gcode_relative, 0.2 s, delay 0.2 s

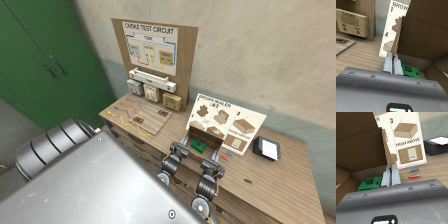R 503 -2 118, 99 11 -12, 11 -99 -1, 3. L 479 189 119, 98 14 -11, 14 -99 1, 3. Base. Camera 111 49 751, 55 43 -72, 62 -79 0

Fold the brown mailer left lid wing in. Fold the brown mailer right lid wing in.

T1 G91 G1 X0.6 Y-0.2 Z-0.1 A-0.2 B-0.3 C0.0 S0.0
T2 G91 G1 X0.0 Y0.0 Z0.0 A0.0 B0.0 C0.0 S0.3
